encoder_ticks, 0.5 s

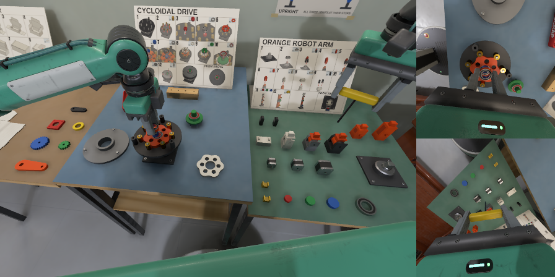R joints 123 76 -94 123 -68 108 -87, 408 -376 237, 1 1 -100, 67 74 1, 71. L joints 90 33 -80 113 94 -99 -24, 503 93 118, 0 0 -100, 97 -24 0, 29. Torso joints 503. Base. Camera 130 -12 489, 63 -9 -77, -14 -99 0
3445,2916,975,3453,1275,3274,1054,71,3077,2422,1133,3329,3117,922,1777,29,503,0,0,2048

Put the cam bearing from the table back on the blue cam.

3445,2916,975,3453,1275,3274,1053,61,3033,2466,1160,3340,3124,986,1742,0,503,0,0,2048
